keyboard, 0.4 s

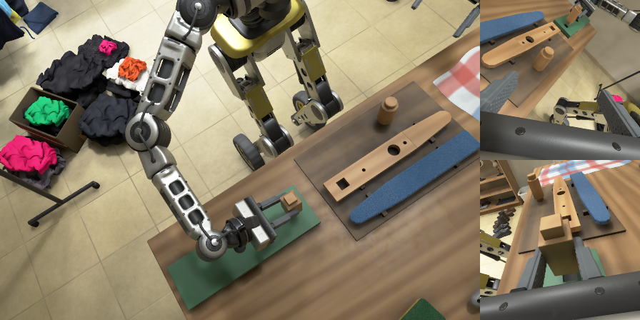R -28 898 258, 80 34 50, 53 1 -85, 37. L 350 784 668, -62 46 -64, -79 -35 51, 110. Base. Camera 998, -14 91 39, 99 16 0

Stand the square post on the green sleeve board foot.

R> f10 x37
